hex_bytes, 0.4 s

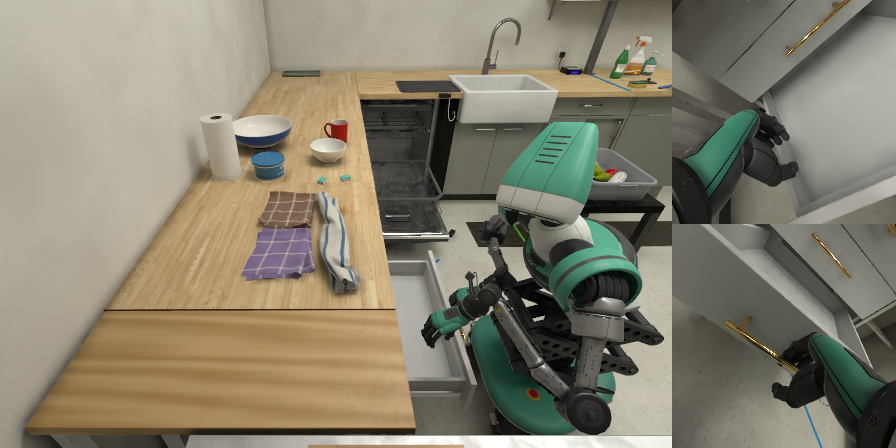R 457 1057 906, -13 99 0, -99 -13 -1, 30, tips 14 26 124, 21 69 125, 4 73 126, -13 73 122, -30 73 110. L 303 902 693, 0 100 0, 100 0 -1, 36, tips 15 -21 124, 21 -72 125, 4 -72 125, -13 -73 122, -27 -75 109. Base. Camera 1557, -1 57 82, 100 1 0

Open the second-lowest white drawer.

8087D980F69980A805A3F8008008008098118058008008008007D98007F87FA8038008008008008008009F8800800800800800800800800800800800800800800800800800800
